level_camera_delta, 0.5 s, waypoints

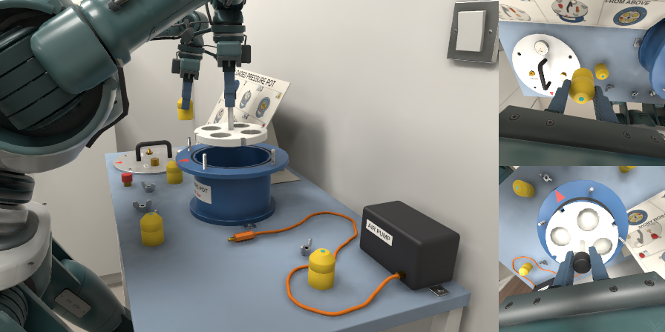R -41 153 890, 1 100 -1, -6 1 100, 25. L -174 203 1128, -15 99 -2, 18 0 -98, 39. Base. Camera 402, 0 32 95, 100 0 0

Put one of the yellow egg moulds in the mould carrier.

R502599502501502501491 L500500500500500500495 B500500500
